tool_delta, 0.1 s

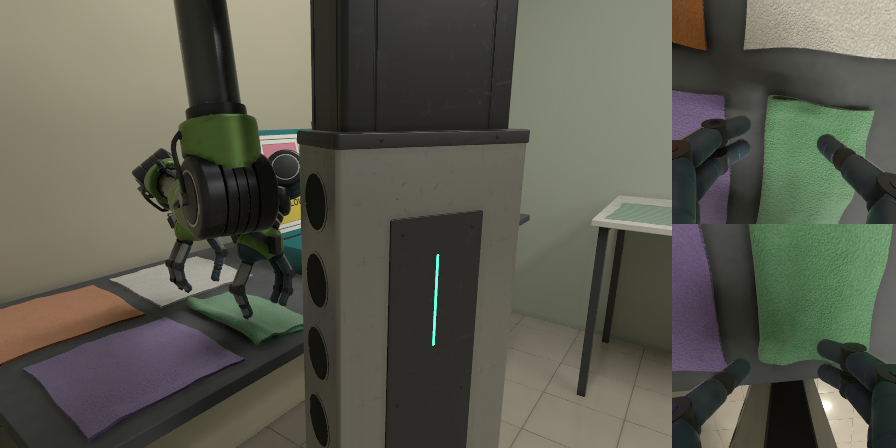R -132 330 765, 1 100 1, 63 -1 78, 56, tips 0 -37 145, 12 36 147, -12 36 146. L -284 330 891, -1 100 -1, 63 2 78, 56, tips 0 37 145, 12 -36 146, -12 -36 146. Base. Camera 399, 0 23 97, 100 0 0

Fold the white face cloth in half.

R518505463500500500499t500500500i500501500m500500500 L518504463500500500499t500499500i500500500m500500500 B500500500
